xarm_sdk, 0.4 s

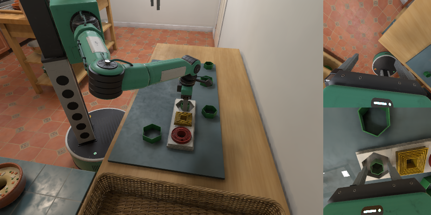R 425 -551 848, -1 0 -100, -54 -84 0, 60. L 602 292 1080, 0 0 -100, 0 -100 0, 110. Base. Camera 42 -1161 1448, 29 69 -66, 92 -39 0
right.set_servo_cartesian([425.0, -550.6, 847.6, 179.7, 0.2, -32.5])
right.set_gripper_position(463)
left.set_servo_cartesian([602.0, 292.4, 1080.2, -180.0, 0.1, 0.0])
left.set_gripper_position(850)
base.move(0.0, 0.0, 0.0)

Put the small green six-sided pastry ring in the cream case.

right.set_servo_cartesian([423.9, -524.1, 883.1, 179.9, 0.2, -34.7])
left.set_servo_cartesian([601.9, 292.5, 1080.3, -180.1, 0.1, 0.0])
